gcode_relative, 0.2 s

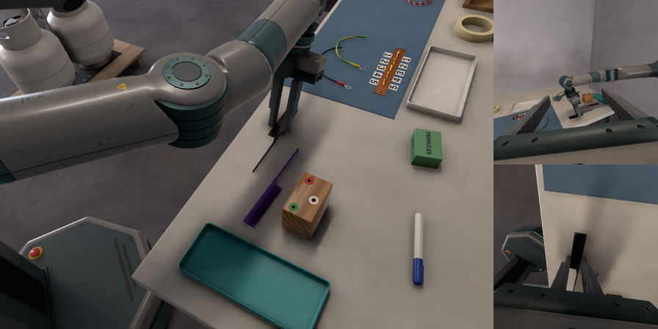R 714 -139 815, -29 -18 -94, 53 -85 0, 25. L 708 186 1100, 9 -99 -7, -98 -10 17, 128. Camera 432 -621 1396, 22 56 -79, 89 -45 -7

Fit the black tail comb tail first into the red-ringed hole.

T1 G91 G1 X-1.8 Y-4.4 Z20.0 A0.5 B-1.1 C0.0 S12.3
T2 G91 G1 X0.0 Y0.1 Z0.0
